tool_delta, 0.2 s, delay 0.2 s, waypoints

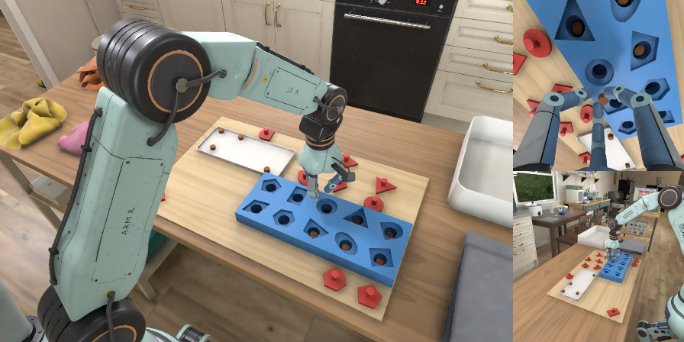R 96 646 560, 4 100 0, -100 4 -4, 19, tips 0 -18 146, 16 8 146, -15 8 146. Base. Camera 1526, -6 71 70, 100 8 0

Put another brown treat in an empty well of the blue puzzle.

R527478519502500516499t500500500i499500499m501500499 B500500500
